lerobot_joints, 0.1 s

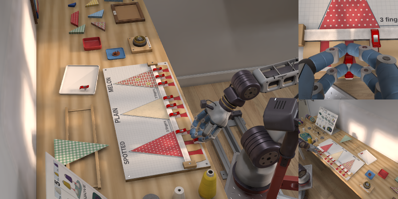R joints -35 -42 139 -2 47 94, 531 149 51, 49 31 -81, 53 -85 0, 0, tips 18 -8 146, 18 5 146, -18 10 147, -18 -8 147. Torso joints 91. Base. Camera 364 1131 1074, 25 -71 -66, -94 -34 1
{"j1.pos": -34.9, "j2.pos": -41.6, "j3.pos": 139.0, "j4.pos": -2.5, "j5.pos": 47.2, "j6.pos": 93.8, "grip.pos": 0, "thumb_x.pos": 18.4, "thumb_y.pos": -8.0, "thumb_z.pos": 145.9, "index_x.pos": 18.4, "index_y.pos": 5.0, "index_z.pos": 145.9, "middle_x.pos": -18.4, "middle_y.pos": 9.7, "middle_z.pos": 146.8, "ring_x.pos": -18.4, "ring_y.pos": -8.2, "ring_z.pos": 146.9, "t1.pos": 90.9, "forward.pos": 0.0, "left.pos": 0.0, "turn_left.pos": 0.0}

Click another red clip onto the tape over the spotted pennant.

{"j1.pos": -34.3, "j2.pos": -38.4, "j3.pos": 137.9, "j4.pos": -2.1, "j5.pos": 45.2, "j6.pos": 93.1, "grip.pos": 0, "thumb_x.pos": 18.4, "thumb_y.pos": -5.2, "thumb_z.pos": 144.7, "index_x.pos": 18.4, "index_y.pos": 1.7, "index_z.pos": 144.3, "middle_x.pos": -18.4, "middle_y.pos": 3.5, "middle_z.pos": 144.4, "ring_x.pos": -18.4, "ring_y.pos": -1.9, "ring_z.pos": 144.4, "t1.pos": 90.8, "forward.pos": 0.0, "left.pos": 0.0, "turn_left.pos": 0.0}
